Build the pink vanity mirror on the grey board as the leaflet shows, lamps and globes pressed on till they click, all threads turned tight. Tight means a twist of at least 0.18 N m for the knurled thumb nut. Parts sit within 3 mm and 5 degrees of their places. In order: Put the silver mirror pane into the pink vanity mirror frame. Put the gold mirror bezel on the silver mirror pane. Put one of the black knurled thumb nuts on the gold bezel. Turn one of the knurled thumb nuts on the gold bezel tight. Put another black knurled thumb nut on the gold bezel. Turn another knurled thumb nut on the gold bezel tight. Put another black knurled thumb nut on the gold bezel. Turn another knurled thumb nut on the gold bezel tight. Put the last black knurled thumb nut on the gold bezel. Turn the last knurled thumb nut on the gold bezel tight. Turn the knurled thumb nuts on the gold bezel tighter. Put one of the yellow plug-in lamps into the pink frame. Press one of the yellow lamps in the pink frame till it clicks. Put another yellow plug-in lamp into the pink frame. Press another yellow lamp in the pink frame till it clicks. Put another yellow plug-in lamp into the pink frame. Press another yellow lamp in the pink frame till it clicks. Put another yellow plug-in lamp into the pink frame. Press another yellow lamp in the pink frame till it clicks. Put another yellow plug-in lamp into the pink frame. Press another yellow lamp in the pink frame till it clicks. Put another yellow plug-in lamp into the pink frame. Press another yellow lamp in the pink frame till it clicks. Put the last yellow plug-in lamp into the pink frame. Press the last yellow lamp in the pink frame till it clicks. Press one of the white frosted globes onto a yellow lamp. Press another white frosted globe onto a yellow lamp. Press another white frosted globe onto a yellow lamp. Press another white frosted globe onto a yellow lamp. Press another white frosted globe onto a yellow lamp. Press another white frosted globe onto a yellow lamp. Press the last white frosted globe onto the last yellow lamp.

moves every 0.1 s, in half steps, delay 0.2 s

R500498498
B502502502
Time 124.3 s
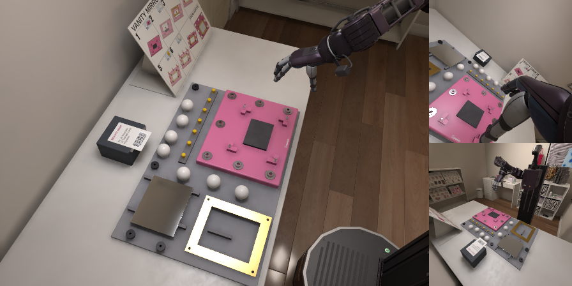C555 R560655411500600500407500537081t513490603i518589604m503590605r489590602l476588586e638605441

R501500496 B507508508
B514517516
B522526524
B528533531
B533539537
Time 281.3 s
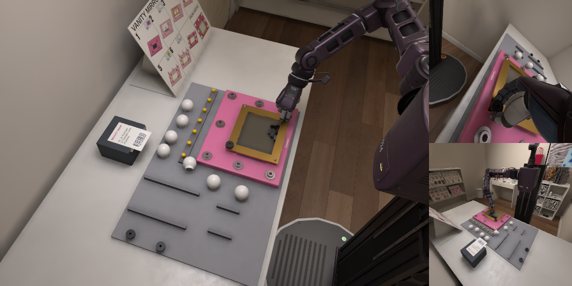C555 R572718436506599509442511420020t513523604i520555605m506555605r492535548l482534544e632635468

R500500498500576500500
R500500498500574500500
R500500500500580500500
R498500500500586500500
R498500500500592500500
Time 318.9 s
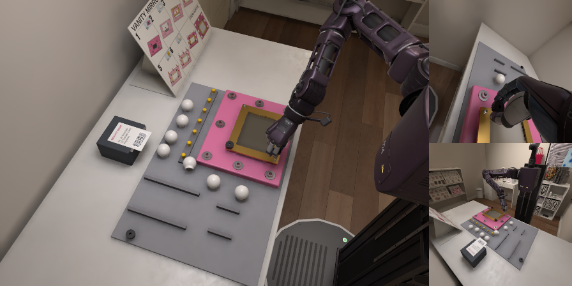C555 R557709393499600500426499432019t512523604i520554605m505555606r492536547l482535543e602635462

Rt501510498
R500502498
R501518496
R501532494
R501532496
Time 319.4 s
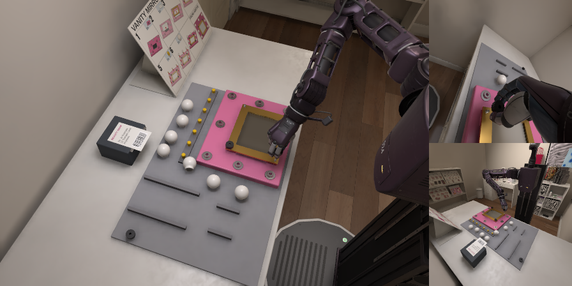C555 R558709393499600500428499430019t512522605i520554605m505555606r492536547l482535543e603635462

R500524498
R500520498
R500516498
R500512498
Rt500512497i499495499
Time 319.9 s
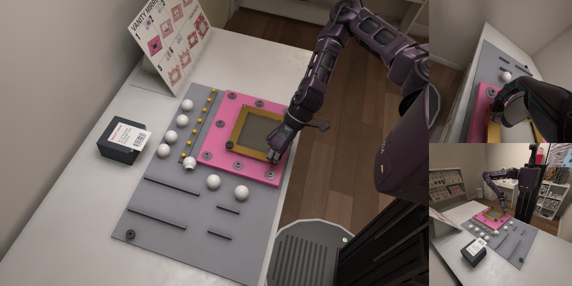C555 R559716393499600499428499430019t512522605i520554605m505555605r492536547l482535543e602640461

Rt500510497
Rm500497499
R498500498500498498500
R496500499494498487500t501509498e485484495
R496500501490500476500e477474494
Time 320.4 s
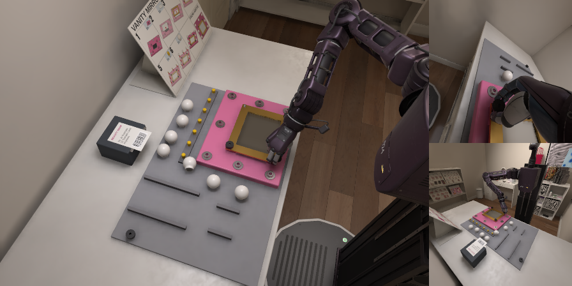C555 R559718393500600500428499430018t512523604i520555605m505554605r492536547l482535543e602641461

R494500501487500471500e464464487
R496502501485500469500e455458481
R494502501485500469500e453460479
R494500501487502471500
R496500499t502510498i499494498m500497500
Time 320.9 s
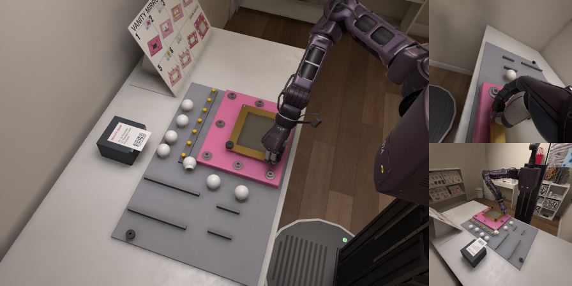C555 R558718393519598491430507429018t511524604i519555605m505554605r492536547l482535543e594634459

R498500498497500493500t502512497i499493498
R500500498t501514497
Rt501514496
Rm500497499
Rt501510497i499495498m500498499
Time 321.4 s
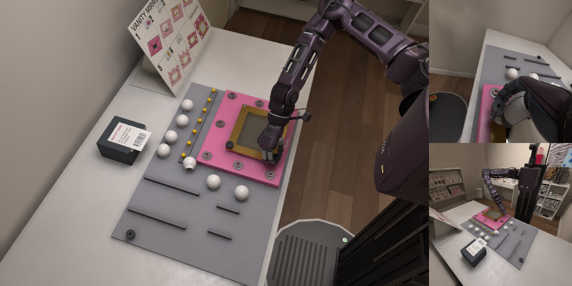C555 R558718393532593484431512429018t512523605i519554605m505553605r492536547l482535543e590631457

Rt500503500i500498500m500499500
Rt500499500i500501500m500501500
Rt500497500i500503500m500503500
Rt500495500i500505500m500506500
Rt500495499i500507500m500509500r500500501l500500502
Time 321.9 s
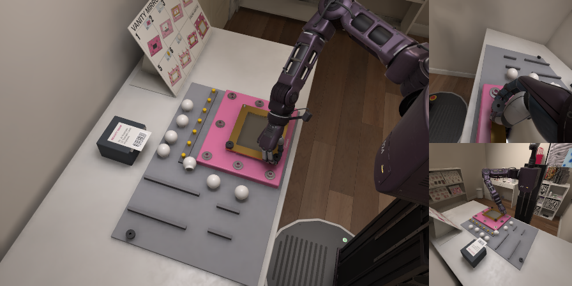C555 R558718393532593484431512429019t512522605i520555605m505553605r492536547l482535543e590631457

Rt500497500i500504500m500510501r500498505l500499503
Rt501499500i500501500m500509501r500499504l500498505
Rt501501500m500504501r500497504l500499503
Rm500499500r500498503l500500503
Rt500501500m500497500r500499503
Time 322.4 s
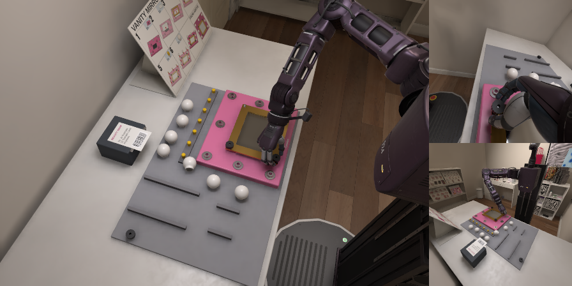C555 R558718393532593484431512429033t512517605i520561605m505563605r492535551l482534546e590631457

hold
Rr500501502l501499502
R500500498502500502500m500499500
R502498498508494510500
R503496494515486519500e498490500
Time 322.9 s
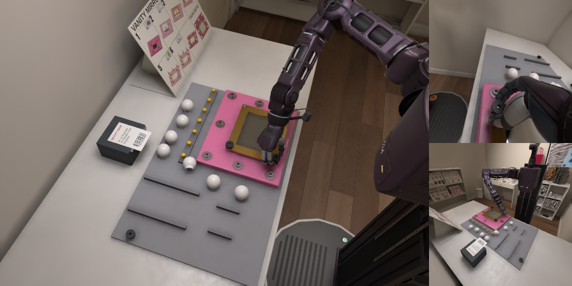C555 R558718393532593484430512429030t513518605i520560605m505561605r492533555l482533549e590631457

R503496493518482524500
R503496494520484526500
R503496496520484526500e534540516
R501496496518480524500t500502500m500499500
R503498496509464516500t500501500i500499500e494496497
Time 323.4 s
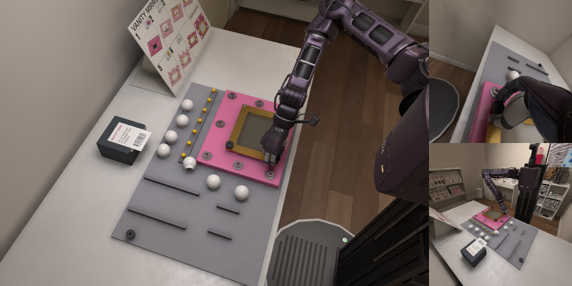C555 R558717393515599501438510423030t513518605i520560605m505561605r492534555l482532550e591632457

R503498494503444507500
R500500498500436500500
R496500501502440500500e453454469
R494498501502446502500e494512497
R502498498500446500500e516550515
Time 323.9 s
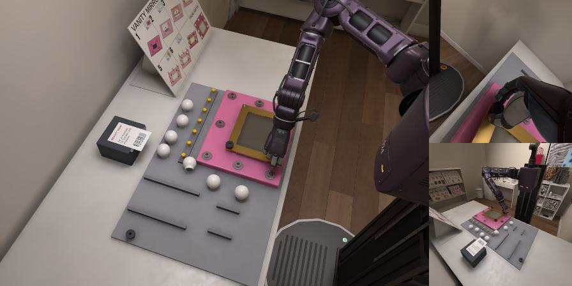C555 R558717393503599510474510404028t513519605i520560605m505560605r492534555l482532550e585626454

R504498499500438500500
R502500498500420500500e495552495
R499500496500406500500
R500500498500402500500
R500500498500400500500e449506458
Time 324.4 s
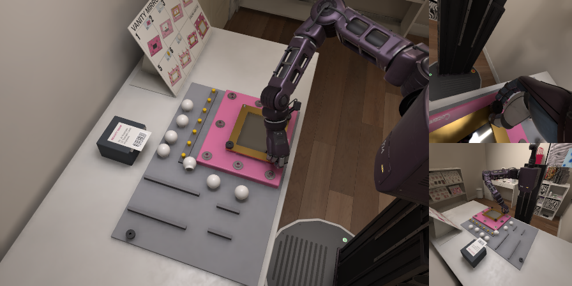C555 R558717393496599510534510406028t513519605i520559605m505560605r492534555l482532550e584635453

R502500498500400500500e444494451
R502500498502400500500
R500500500502400502500e451486448
R500500500502400500500e448466441
R500498500502400500500e447458433
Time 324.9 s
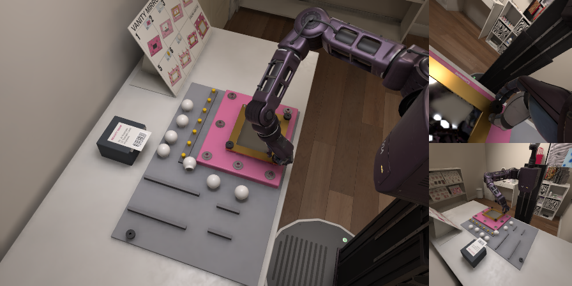C555 R558717393490600503595510469028t513519605i520560605m505560605r492534555l482532550e572637443

R500498500502400500500e458460439
R500498498500402500500e466466443
R502500498500400500500e471468446
R500498500500400500500
R500500498502416500500
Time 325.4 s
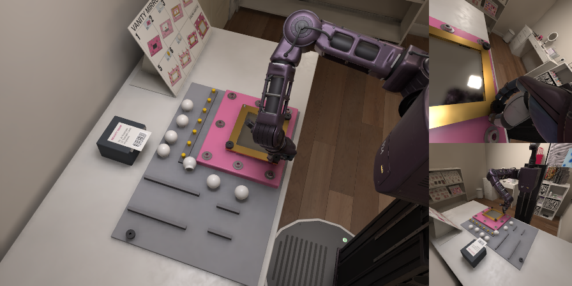C555 R558717393492599494582510557028t513519605i520559605m505560605r492534555l482532550e560628427

R502500498502454500500
hold
hold
Rt500506500i500495500m500495500
hold
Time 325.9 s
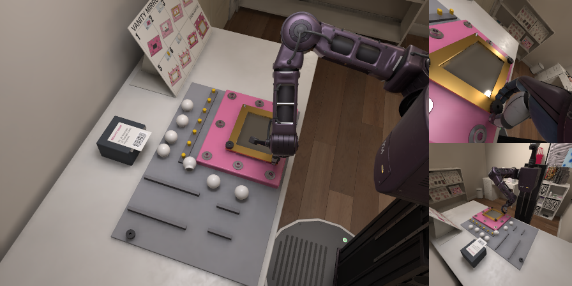C555 R558717393495599491546510588028t513519605i520560605m505560605r492534555l482532550e557625420

Ri500495500m500495500
Rt500500499m500499500
Rt500505498m500498499
Rt501511497i499496499m500496498r500500498l500500498
Rt501514496i499495498m500494497
Rt501513497r500500497l501500498
R500498498i500494498m500495498l501500498
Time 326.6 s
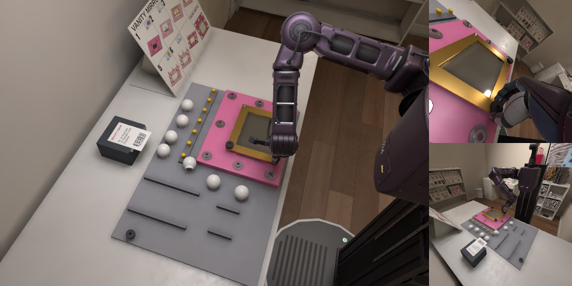C555 R558717393495599491546510588020t513523604i520555606m505556605r492534555l482533549e557625420

Rr500500498
R500496498r500500498l500500498
R500498498
R500500498500516500500r500500498l500500498
R500498498500554500500e507508516
R500498498500588500500r499500498l500501498
R503498496500604500500e519514540
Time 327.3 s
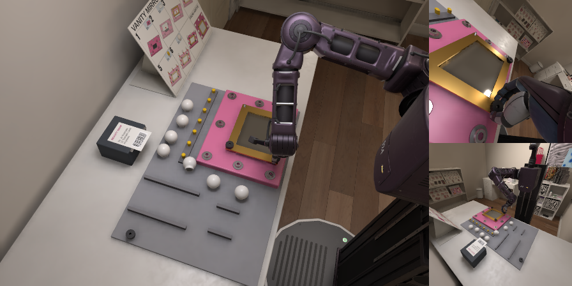C555 R558717393495599491550510586019t513523604i521555605m505556605r492533551l483533546e557625421

R503500496500604500500
R501500496500604500500t503511497i498494499m499493498r500501499l500501499
R501498496500602502500
R501498496500602502500
R501500496500604500500e553526565
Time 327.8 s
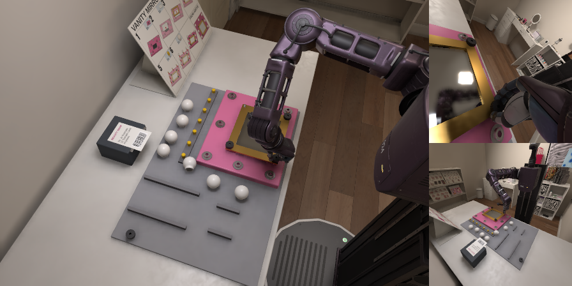C555 R558717393490600499598510515019t512524604i521555605m505556605r492534549l482534544e563629431

R499500496500604500500m500494498r500501499l500501499
R499500496500606500500
R499498496500604502500
R498500498500604502500e560506548
R498500498500604500500e565512547
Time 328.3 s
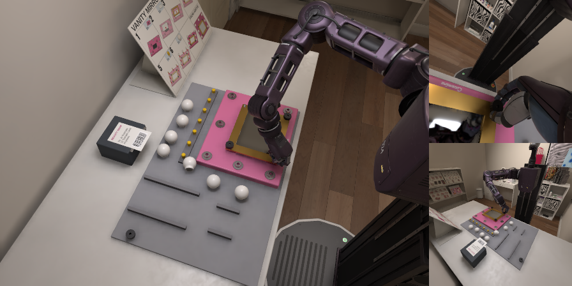C555 R558717393493599508569510429019t513523604i520555606m505555605r492535547l482535543e576634446

R498500498500600500500e562516540
R500500498500594500500
R500498498500586500500
R500500498500586500500t500512497i499493498m500496499r500501500
R500500498500588500500
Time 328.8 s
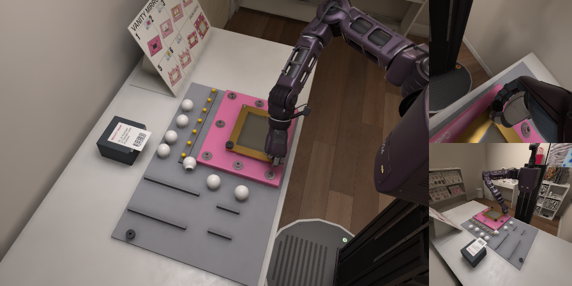C555 R558717393501599511485511402019t514523604i520555606m505555605r492535547l482535543e590636457

R500500500500594500500
R498500500500602500500
R498500500502604502500
R498500500502608500500
R498500500502584500500
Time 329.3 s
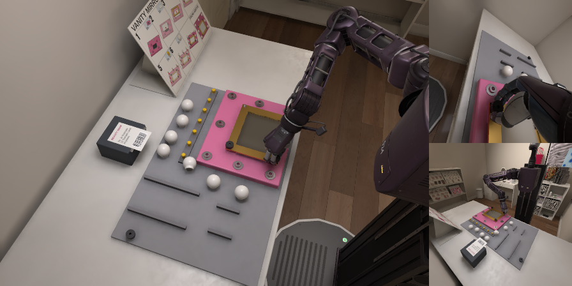C555 R558717393509599505418511444019t511523604i520555605m505555605r492536547l482535543e602649460

R498500500502542500500
hold
hold
R500498500t503509498i499496499
Rt501503500i500499500m500499500
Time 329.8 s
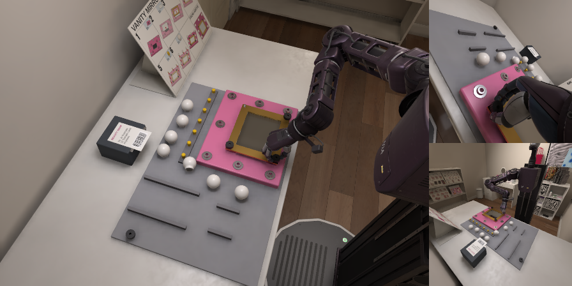C555 R558717393510599500401510498019t512523605i520554605m505555605r492536547l482535543e601659456

Rt500499500i500501500m500501500
R500500498500494500500t499497500i500503500m500503500
R501502496500458500500t499496500i500504500m500504500e510472514
R501502496500418500500
R501500496500398500500r500499501l500499501
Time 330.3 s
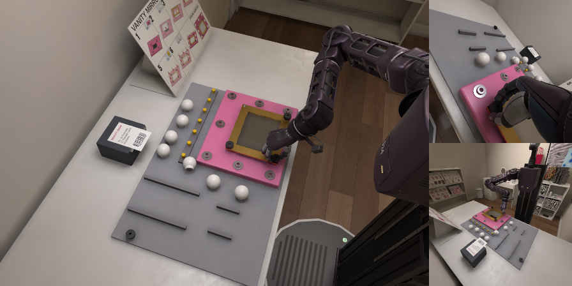C555 R558717393510599500401510496023t512521605i520556606m505556606r492536547l482535543e601659456

R501498496500396500500t501500500r500499504e487432514
R501498496498398500500r500499503l500498504
R501498496498402498500r500499506
R498498498498408500500l501499505
R498498500500412500500r500499504e449458478
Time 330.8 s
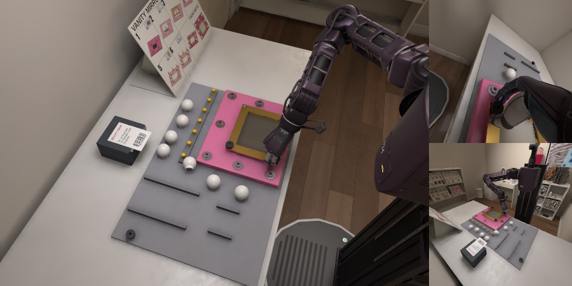C555 R558717393507599508437511423029t512518605i520559606m505560606r492535550l482534544e599644460

R500498498500412500500l501500503e470502484
R503498496500404500500
R503500496500398500500l500500501
R501500496500394500500
R501500496500394498500e446506460
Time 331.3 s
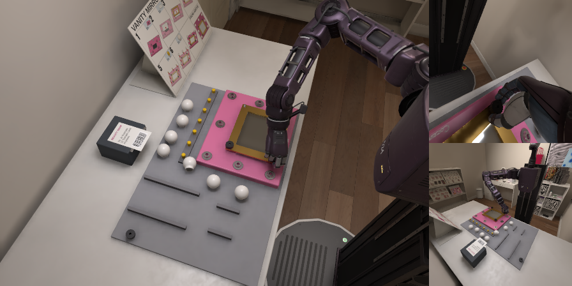C555 R558717393498599511514511402028t512519605i520559606m505560606r492534555l482533549e588637455

R500500498500396500500e442492453
R502500500500396500500e442486449
R502500500502396500500e445484445
R500500498502394500500e443468436
R500498498502394500500e443454433
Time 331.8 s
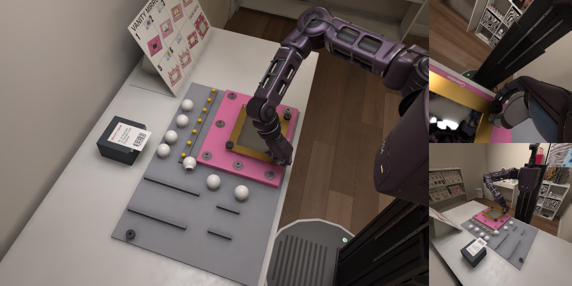C555 R558717393491600504589510455028t512519605i520559606m505560606r492534555l482533550e573638444

R500500500502396500500e452452432
R502498500502396500500
R500498500500396500500e473474450
R500500498500396500500
R500500498500410500500
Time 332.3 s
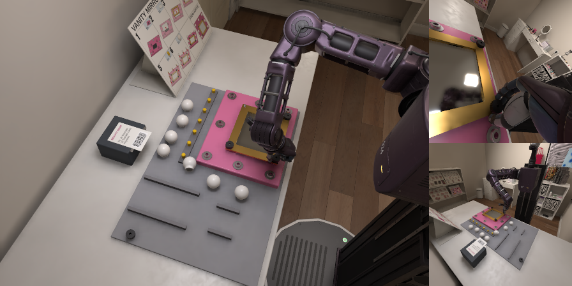C555 R558717393491599495587510548028t512519605i520559606m505560606r492534555l482533550e561629427

R500498498500450500500
hold
hold
Rt500507500i500494500m501494500
hold
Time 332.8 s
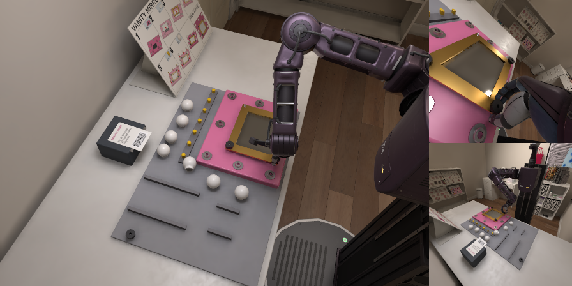C555 R558717393496599490544510589028t512519605i520559606m505560606r492534555l482533550e557626421

Rt500507500i500493500m500494500
Rt500503499i499497499m500498499
Rt501507498i499495499m500496498
Rt501512496i499494498m500494497r500500498l500500498
Rt501514496i499492498m499493497
Rr500500497l501500498
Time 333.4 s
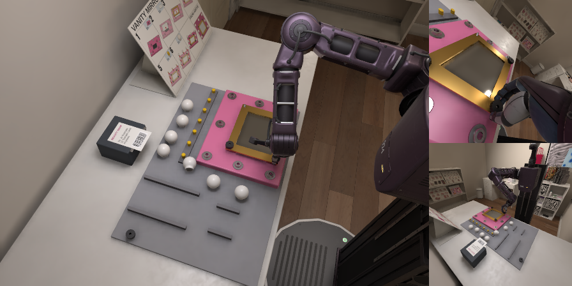C555 R558717393496599491545510589020t513523605i520556606m506556606r492534555l482533550e558626421

Rl501500498
Rr500500498
R503500496500516500500t501511497i499493498m500495498r500500498l500500498
R503500496500556500500t501509498i499494498r500500498l500500498
R503500496500588500500r500500498e515512531
R501500496500602500500r500500498l500501498
R501498496500604500500t501511497e521514539
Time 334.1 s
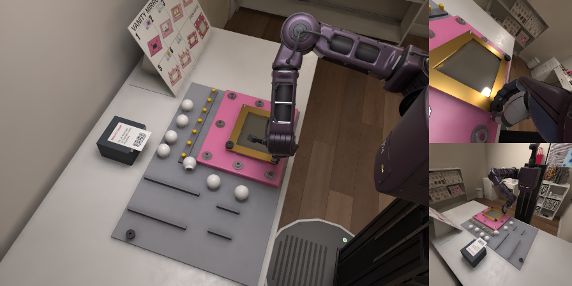C555 R558717393495599491553510584019t512524605i521555606m505555605r492533551l483533546e558627423

R501500496500606500500t501512497i498493498r499501499
R501500496500604500500t501510497i498494498r499501499l500501499
R501498496500604500500t501509498m501496499
R501498494500604500500r500501499
R501500494500604500500i499494499r500501499
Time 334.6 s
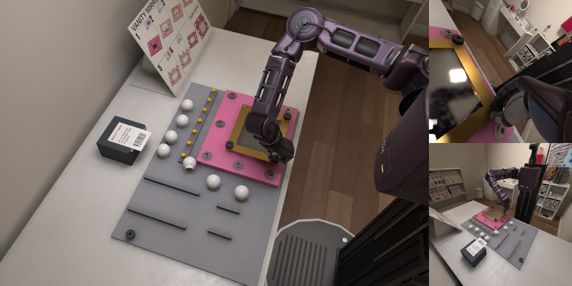C555 R558717393490599500599510497019t512524605i520555605m505555605r492534548l482534544e565631434

R501500496500604502500
R499498496500606502500e566514559
R498500498500604500500t501512497r500501500
R498500498500606500500t501510497e565512547
R498500498500600500500t502512497e564518540
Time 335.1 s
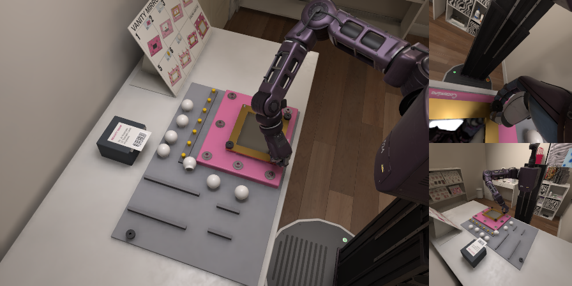C555 R558717393494599509555511417020t512523605i520555606m506555605r492535547l482535543e579634449

R498500498498596500500t502512497i499493498m499495499e559520533
R500500498500590500500t502514496
R501500496500592500500r500501499
R501500496500594500500m500495498
R500500498500600500500
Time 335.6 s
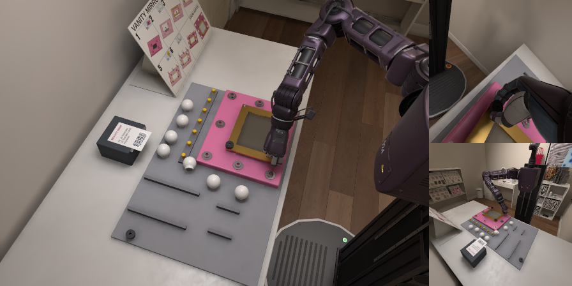C555 R558717393503599510469511405019t512523605i521555606m505555606r492536548l482535543e593638458

R498500500500604500500
R498500500502606500500
R500500500502606500500
R500500498502578502500
R500500498502536500500t505513496e488518488
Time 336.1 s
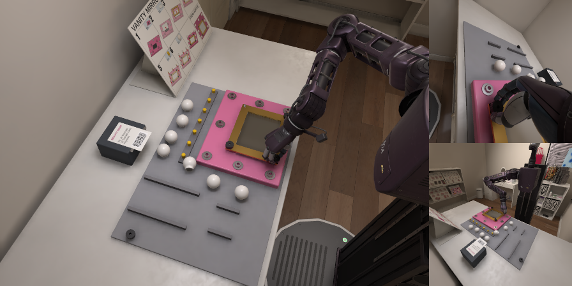C555 R558717393510599503407511465019t511523604i521554605m505555605r492537547l482535543e603654459

hold
hold
R500498498500500500500t503512497
Rt501505499i499497499m500498499
Rt500499500i500501500m500501500
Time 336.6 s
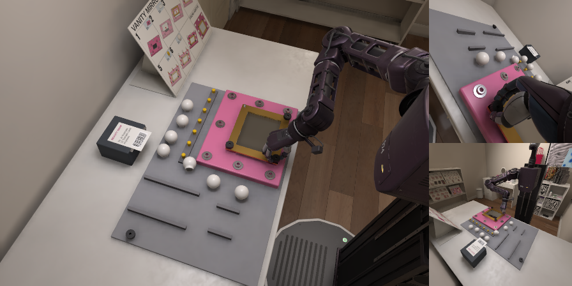C555 R558717393510599500401510499019t512523604i521554605m505555605r492537547l482535543e601660456

R501500496500494498500t500497500i500503500m500503500
R499500496502458498500t500496500i500504500m500504500
R501500496502418500500
R500500498500396500500e507434526
R502500498498394500500i500502500r500499503l500499501
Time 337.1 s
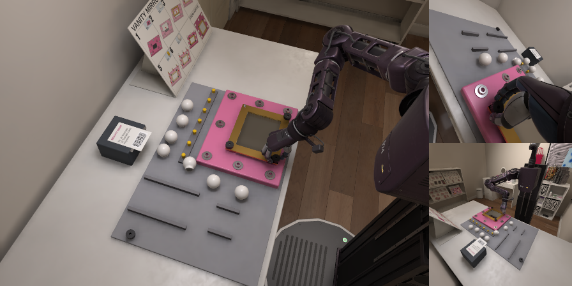C555 R558717393511599501401511488025t512520604i521557606m505558605r492537547l482535543e602658457

R500498498498396500500i500501500l500498505
R498498498500400500500r500498506
R498498498500406500500t501500500i499500500r500500503l500499502
R498498500500410500500r500501503l500500501e455468481
R500498500500408500500r500500502l501500501
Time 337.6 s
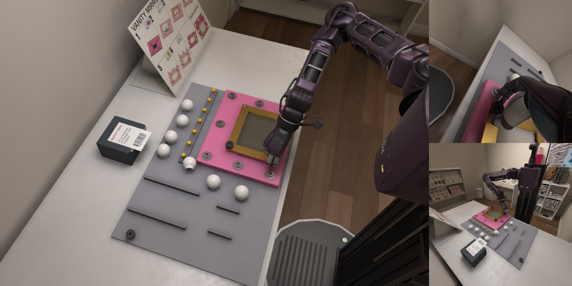C555 R558717392505599509451511414029t512519605i521560606m505560605r492535550l482533547e597641459

R502500498500400498500l500501502
R503500496500396498500l500500501
R501500496498394500500r500499501l500500502
R501500496500394500500
R502500498500394500500e438490450
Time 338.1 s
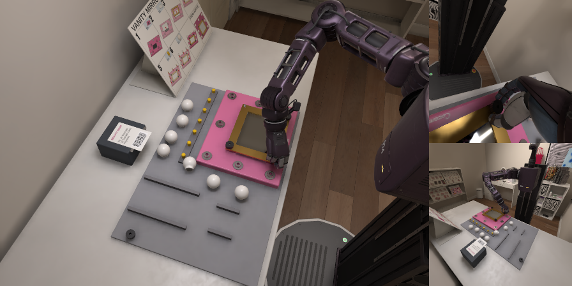C555 R558717393496599510535511407029t513518605i520560606m505560605r492535554l482533549e585639453

R502498498500392500500r500500501
R500498498502394500500e442474442
R500500500502394500500e439458434
R500500500502394500500e442448428
R502498500502394500500e455458435
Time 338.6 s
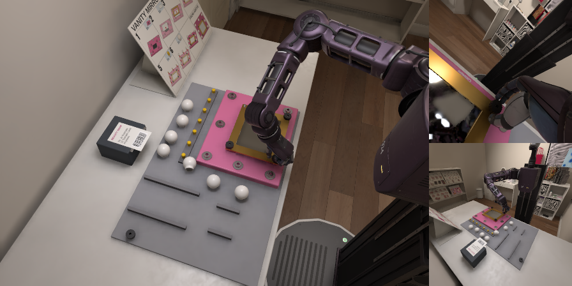C555 R558717392490600501597510477029t513518605i520560606m505560605r492534555l482533550e570638440

R500498500502396500500e461456434
R502500500500394500500e470464442
R500498498500396500500
R500498498500416500500e486482465
R500500498500454500500
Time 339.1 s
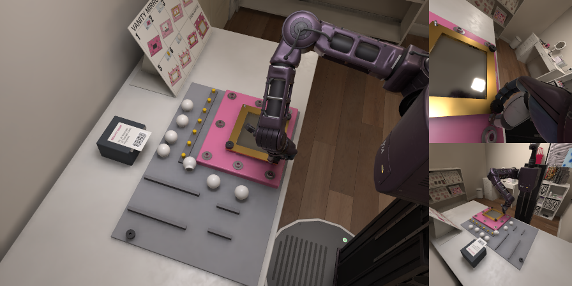C555 R558717393492599494580510559029t513518605i520560606m505560605r492534555l482533550e558626423

hold
hold
Rt500505500i500494500m500495500
hold
Rt500505500i500494500m500495500
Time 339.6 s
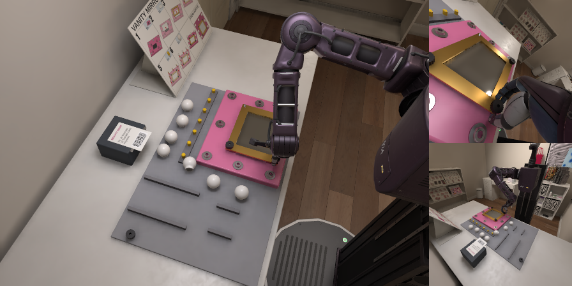C555 R558717393496599490542511590029t513518605i520560606m505560605r492534555l482533550e557624419

Rt500504500i500499499m500500499
Rt500502499i500497499m500498499
Rt500507498i499494498m500495498r500500499l500500499
Rt501510497i499492498m500493498r500500497l501500498
Rt501511497i499491498m500493498
Ri499492498l501500498
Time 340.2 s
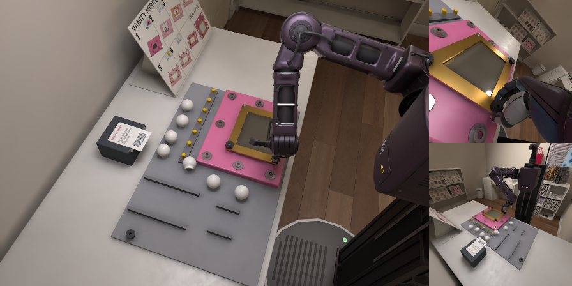C555 R558717393496599490543510590020t513523604i520556605m505556605r492534555l482533550e557624419

R501496496r500500498l500500498
Rr500500498
R500498498r500500498l500500498
R501500496502520500500
R501498496502560500500r500500498l500501498
R501498496500592500500
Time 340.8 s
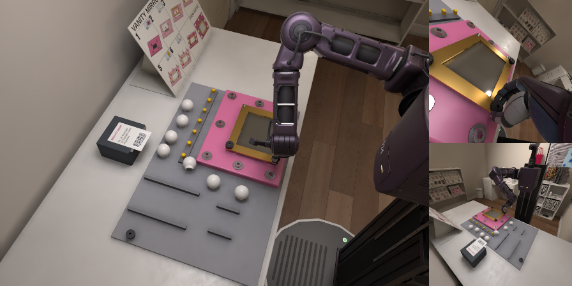C555 R558717393496599490543510590019t513524604i520556605m505556605r492534551l482533547e557624419

R501498496500606502500e519516540
R503498496500606502500r499501498l500501498
R501498494500604500500e529512552
R501500494498606500500
R501500496500606500500e543522565
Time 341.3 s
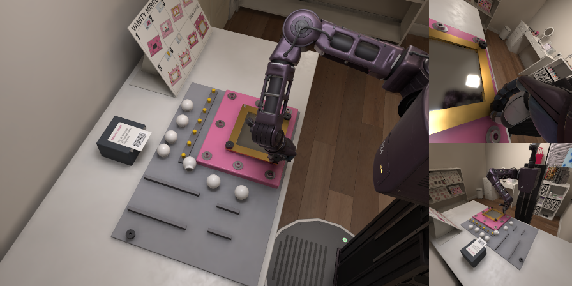C555 R558717393490599497593510534019t513524604i520555605m506556605r492534549l482534544e561628428

R501498496500604500500r500501499e556534569
R501498496500606500500
R499498496500606502500
R499498496500606500500e561506554
R501498496500604500500e564508551
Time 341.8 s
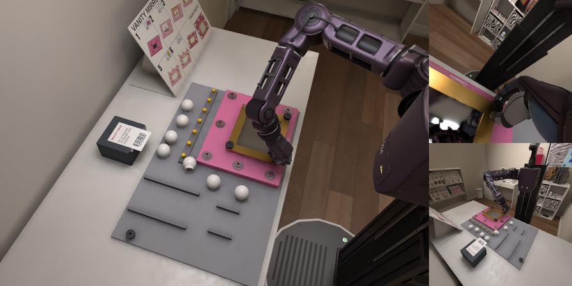C555 R558717393492599506581510442019t513523604i520555605m506555605r491535547l482535543e573634444

R501500496500604500500e565508547
R499500496500602500500e564518540
R498498498500596500500
R500498498500590500500
R501500496500588500500
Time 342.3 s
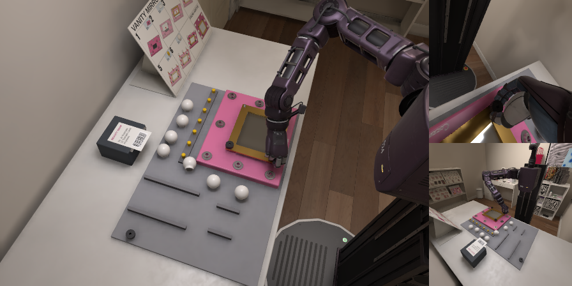C555 R558718393500599511500511401019t513523604i520554605m506554605r491536547l482535543e589637456

R500500498500590500500
R500498498500596500500t504513497i499496499m500496499r500501500
R500498500502602500500
R500500500502606502500e511562486
R500500498502608502500
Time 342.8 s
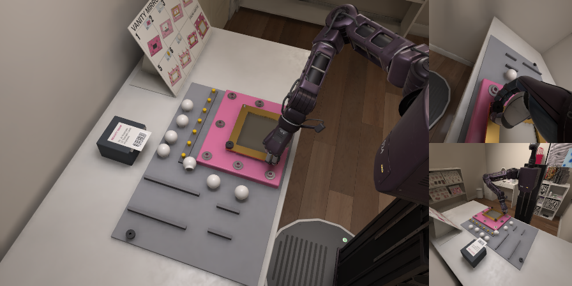C555 R558718393508599507426511433019t511522604i520554605m505555605r491536547l482535543e601647460

R500498498500582500500
R500498498500540500500
hold
R501500496
Rt503511497i499494499m499495498
